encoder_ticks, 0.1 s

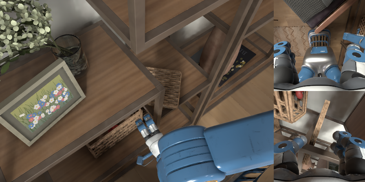R joints 24 84 -18 99 75 -86 -4, 267 -509 269, -18 -97 -14, 24 -18 95, 54, tips 0 -39 116, 15 37 117, -15 38 118. L joints -49 32 -23 81 -6 78 119, 447 -18 710, 0 0 -100, 0 -100 0, 115, tips 0 72 116, 15 -71 117, -15 -71 117. Torso joints 26. Camera 459 -276 1025, -28 -42 -86, -81 59 -2
2320,3006,1846,3179,2902,1075,2003,54,0,-39,116,15,37,117,-15,38,118,1493,2415,1782,2972,1985,2939,3404,115,0,72,116,15,-71,117,-15,-71,117,26

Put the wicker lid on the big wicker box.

2362,3008,1851,3073,2939,1096,1984,54,0,-39,116,15,37,117,-15,37,117,1493,2415,1782,2971,1985,2939,3404,115,0,72,116,15,-71,117,-15,-71,117,26
